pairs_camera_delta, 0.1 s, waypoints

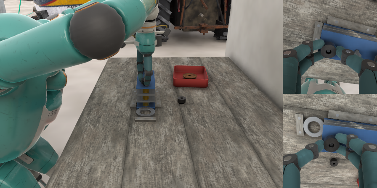R 13 -46 786, 1 89 45, -16 -44 88, 17, tips 0 -17 145, 12 17 147, -12 17 146. L 17 -96 896, 0 92 38, 16 38 -91, 17, tips 0 17 146, 12 -17 146, -12 -17 146. Base. Camera 385, -2 -91 -42

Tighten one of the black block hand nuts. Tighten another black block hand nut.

R: position x=+1 y=-1 z=+0 rotation rx=+0.0 ry=-26.1 rz=-13.2 grip=+8 thumb thumb_x=+0 thumb_y=-5 thumb_z=+1 index index_x=+0 index_y=+5 index_z=+0 middle middle_x=+0 middle_y=+5 middle_z=+0 | L: position x=+1 y=-1 z=+1 rotation rx=-0.1 ry=-27.0 rz=-11.3 grip=+8 thumb thumb_x=+0 thumb_y=+5 thumb_z=+0 index index_x=+0 index_y=-5 index_z=+0 middle middle_x=+0 middle_y=-5 middle_z=+0 | base forward=+0 left=+0 turn_left=+0.0
